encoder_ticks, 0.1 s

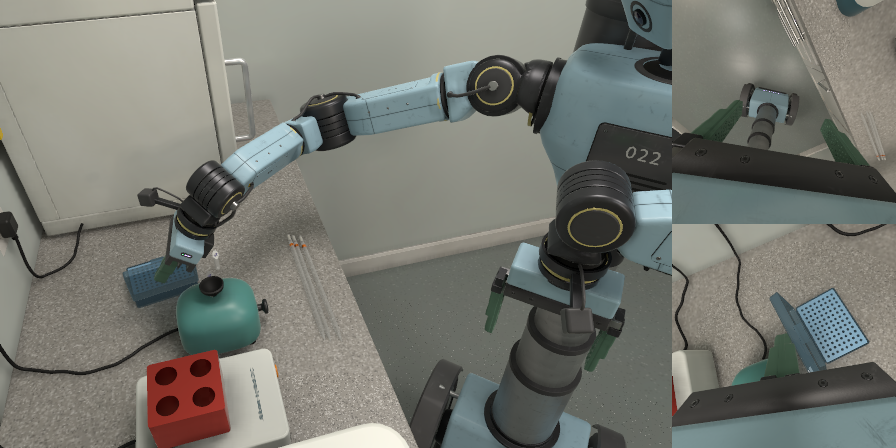R joints 23 68 -16 81 -138 72 -127, 468 -665 110, 36 -44 -82, -79 -62 -1, 0. L joints 95 4 -82 84 -86 99 -99, 418 -54 249, 0 0 -100, 0 -100 0, 110. Torso joints 388. Camera 891 -82 770, -67 -37 -64, -48 88 0
2311,2817,1862,2969,474,2868,601,0,3131,2092,1112,3003,1074,3170,919,110,388

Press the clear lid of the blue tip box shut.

2297,2836,1872,2967,494,2859,593,0,3131,2092,1112,3003,1074,3170,919,110,388
